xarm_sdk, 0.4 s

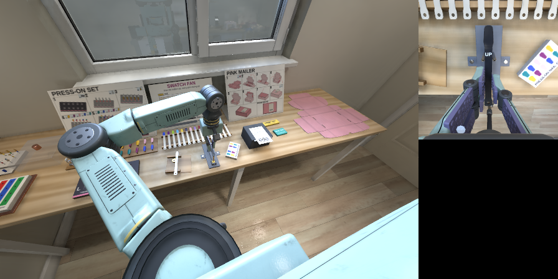R 619 -183 93, 0 0 -100, -10 -100 0, 10. Base. Camera 230 -28 592, 63 -24 -74, -35 -94 0
arm.set_servo_cartesian([619.1, -182.8, 92.6, -179.8, 0.2, -5.5])
arm.set_gripper_position(73)
base.move(0.0, 0.0, 0.0)

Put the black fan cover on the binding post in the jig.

arm.set_servo_cartesian([619.7, -183.2, 89.1, -180.0, 0.0, -5.6])
arm.set_gripper_position(50)
